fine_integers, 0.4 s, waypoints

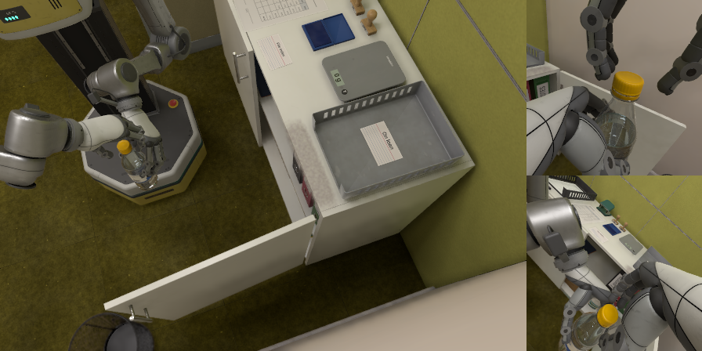R 522 113 1024, 1 -2 -100, -24 97 -2, 47, tips 13 19 134, 25 83 135, 6 83 135, -11 83 132. L 525 108 911, 50 -54 -68, -72 -70 2, 51, tips 13 -17 134, 25 -81 135, 7 -87 135, -10 -86 131. Camera 1036 329 1867, -36 8 -93, 32 95 -4
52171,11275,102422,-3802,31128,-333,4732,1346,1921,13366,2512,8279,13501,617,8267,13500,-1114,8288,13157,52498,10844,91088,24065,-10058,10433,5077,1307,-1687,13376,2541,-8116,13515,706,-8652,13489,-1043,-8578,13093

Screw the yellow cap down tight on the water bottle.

52194,8933,107771,-4947,30975,-330,5304,1250,1642,13367,2479,8565,13500,634,8589,13485,-1113,8571,13157,51539,15527,86600,24754,-9144,10615,3608,609,-3779,12938,2433,-7280,13428,740,-8060,13374,-1031,-8088,13022
